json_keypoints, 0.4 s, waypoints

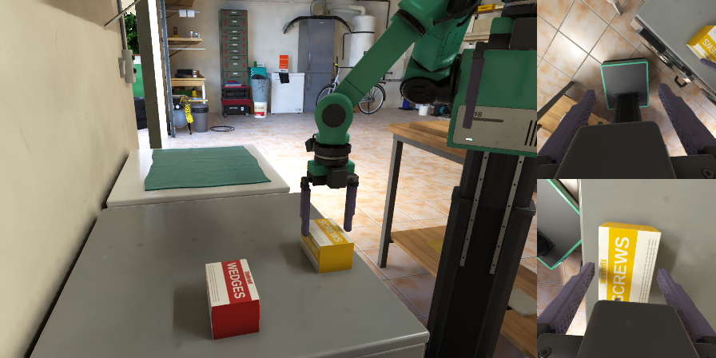R 390 -296 919, 0 0 -100, 70 -71 0, 80. L 389 -40 1154, 0 0 -100, 0 -100 0, 80. Camera 987 -76 1240, -81 -48 -33, -52 86 1
{"right": {"points": [390.3, -296.2, 1038.9, 354.9, -260.1, 919.1, 425.1, -331.4, 918.7]}, "left": {"points": [389.0, -40.6, 1274.4, 388.8, -90.4, 1154.4, 388.9, 9.6, 1154.5]}}

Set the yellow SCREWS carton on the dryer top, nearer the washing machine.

{"right": {"points": [389.6, -296.0, 1009.3, 354.3, -260.0, 889.5, 424.5, -331.2, 889.2]}, "left": {"points": [388.9, -40.3, 1274.2, 388.8, -90.2, 1154.2, 388.8, 9.8, 1154.3]}}
